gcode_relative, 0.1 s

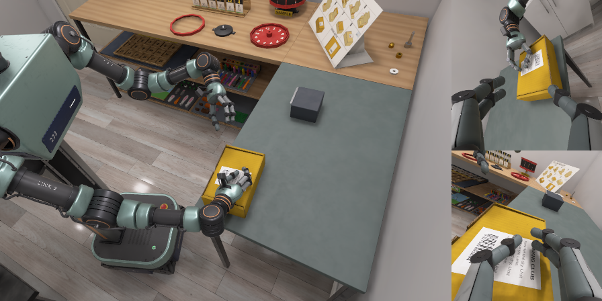R 660 -28 917, 25 89 -37, 93 -11 36, 14, tips 0 -16 145, 12 14 147, -12 15 146. L 590 136 994, 28 -84 -47, -64 20 -74, 69, tips 0 44 146, 12 -43 147, -12 -43 146. Base. Camera 759 -533 1764, -15 57 -81, 99 10 -11

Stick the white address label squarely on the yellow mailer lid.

T1 G91 G1 X0.0 Y0.2 Z-4.2 A0.0 B0.0 C0.0 S13.1
T2 G91 G1 X-0.4 Y0.0 Z0.3 A0.0 B0.0 C0.0 S70.0
